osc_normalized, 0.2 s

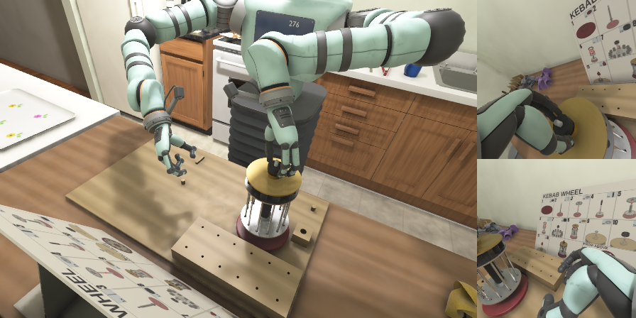R 555 -4 150, -26 74 -62, 96 24 -11, 26, tips 13 13 91, 14 66 92, 5 37 62. L 525 186 220, 0 0 -100, -58 -81 0, 34, tips 12 -16 104, 18 -63 105, 3 -63 105. Base. Camera 914 287 541, -71 -34 -62, -48 87 7

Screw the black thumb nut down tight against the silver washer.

[-0.001, 0.002, 0.000, 0.000, 0.000, 0.000, 0.37, 0.000, 0.000, 0.000, 0.000, 0.000, 0.000, 0.000, 0.000, 0.000, 0.004, -0.004, -0.003, -0.014, 0.006, 0.083, 0.35, 0.005, -0.026, 0.000, 0.000, 0.030, 0.000, 0.000, 0.023, 0.001, 0.000, 0.000, 0.000]
